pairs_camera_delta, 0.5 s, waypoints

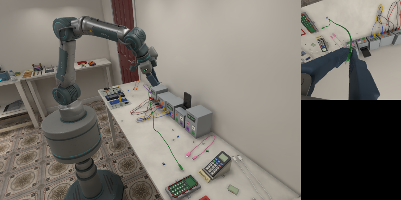R 27 -88 887, 37 70 61, 2 -67 74, 8. Base. Camera 776, -5 -88 -47

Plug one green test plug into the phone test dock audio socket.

position x=-59 y=+13 z=+128 rotation rx=-7.0 ry=-28.2 rz=-7.9 grip=-1 | base forward=+0 left=+0 turn_left=+0.0
